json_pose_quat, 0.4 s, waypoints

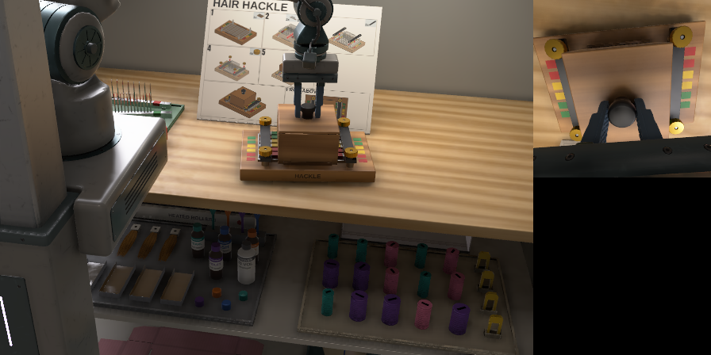R 454 -348 119, 0 0 -100, -16 99 0, 31. Base. Camera -883 -466 716, 86 13 -49, 16 -99 2
{"arm": {"position": [0.454, -0.348, 0.119], "rotation": [0.000, -0.080, 0.997, -0.001], "gripper": 0.031}, "base": [0.000, 0.000, 0.000]}

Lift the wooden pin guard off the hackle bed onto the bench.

{"arm": {"position": [0.454, -0.348, 0.144], "gripper": 0.001}}
